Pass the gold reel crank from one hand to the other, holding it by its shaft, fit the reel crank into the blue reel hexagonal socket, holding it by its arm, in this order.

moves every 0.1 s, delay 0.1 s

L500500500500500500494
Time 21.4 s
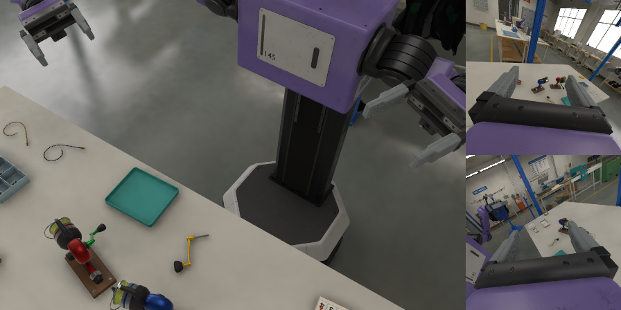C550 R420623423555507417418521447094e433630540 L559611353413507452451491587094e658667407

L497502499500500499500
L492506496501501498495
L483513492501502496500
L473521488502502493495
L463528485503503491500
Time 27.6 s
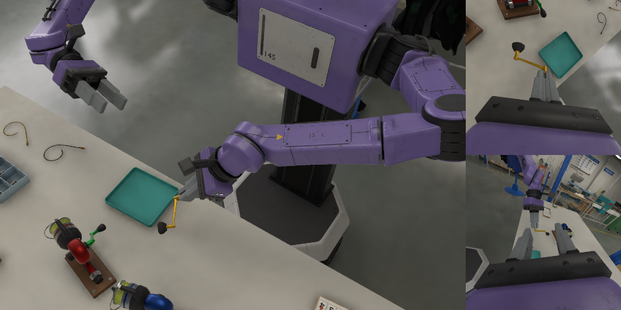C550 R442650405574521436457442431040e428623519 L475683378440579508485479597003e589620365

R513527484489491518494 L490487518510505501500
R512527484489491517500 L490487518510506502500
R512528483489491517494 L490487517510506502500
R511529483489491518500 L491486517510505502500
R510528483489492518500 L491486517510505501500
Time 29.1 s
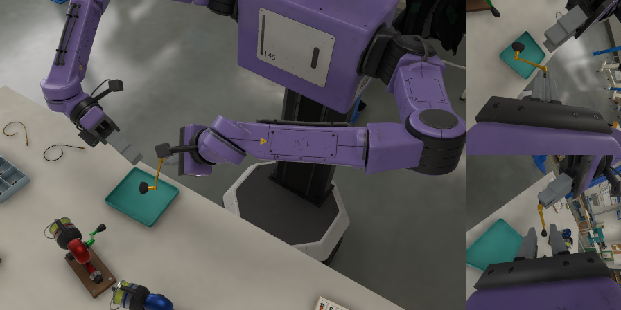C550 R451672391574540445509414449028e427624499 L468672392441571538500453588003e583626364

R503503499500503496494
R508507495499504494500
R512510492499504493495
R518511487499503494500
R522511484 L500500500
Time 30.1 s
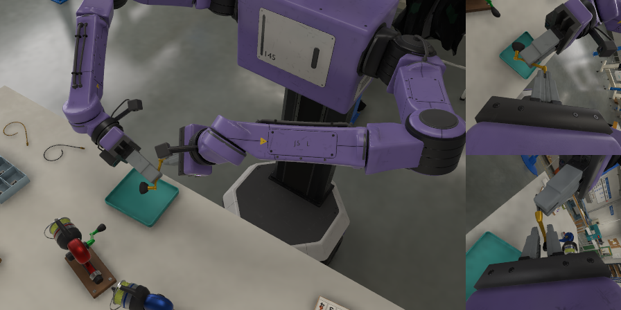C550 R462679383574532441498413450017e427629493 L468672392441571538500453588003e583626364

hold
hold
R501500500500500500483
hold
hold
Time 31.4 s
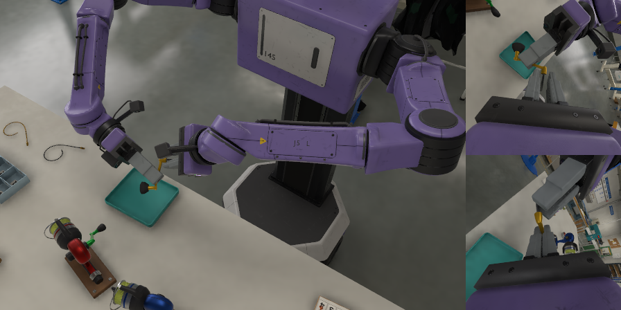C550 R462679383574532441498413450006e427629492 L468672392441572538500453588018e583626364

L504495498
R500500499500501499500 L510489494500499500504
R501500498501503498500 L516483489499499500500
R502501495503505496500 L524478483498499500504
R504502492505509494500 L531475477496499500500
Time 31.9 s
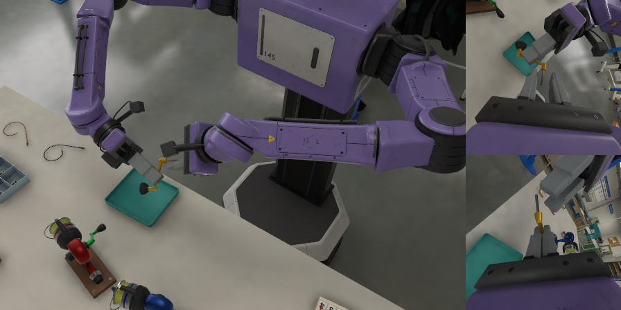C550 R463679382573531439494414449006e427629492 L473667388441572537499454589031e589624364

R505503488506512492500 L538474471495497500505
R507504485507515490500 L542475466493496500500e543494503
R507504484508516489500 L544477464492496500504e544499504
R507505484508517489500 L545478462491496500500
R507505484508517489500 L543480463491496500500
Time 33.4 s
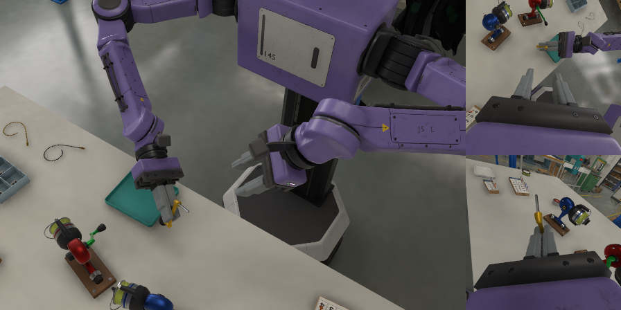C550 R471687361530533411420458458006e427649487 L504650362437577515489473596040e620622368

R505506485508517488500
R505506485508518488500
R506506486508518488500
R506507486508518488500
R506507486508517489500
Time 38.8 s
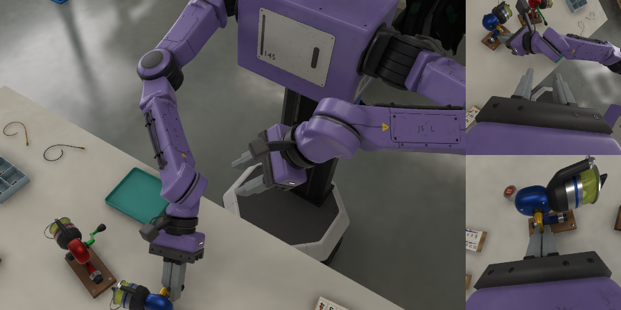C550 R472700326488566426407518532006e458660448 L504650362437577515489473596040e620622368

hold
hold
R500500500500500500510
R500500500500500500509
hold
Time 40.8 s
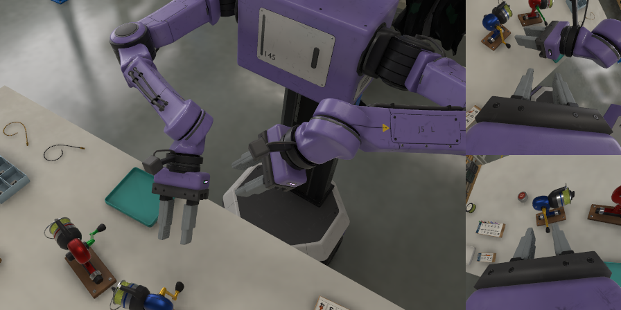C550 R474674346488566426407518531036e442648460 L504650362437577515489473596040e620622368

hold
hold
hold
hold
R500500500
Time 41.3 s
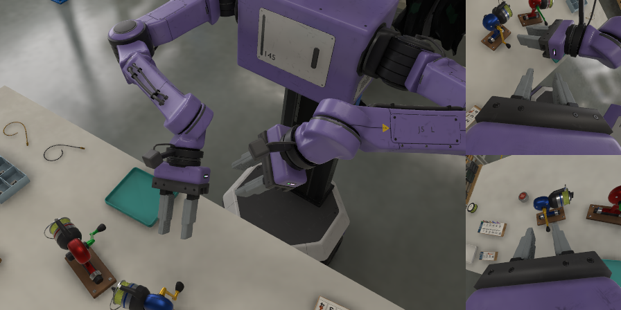C550 R475673346488566426407518532036e442648460 L504650362437577515489473596040e620622368

hold
hold
hold
hold
hold
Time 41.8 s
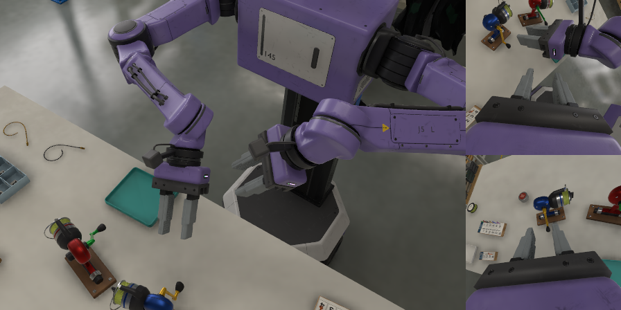C550 R475673346488566426407518532036e442648460 L504650362437577515489473596040e620622368

done
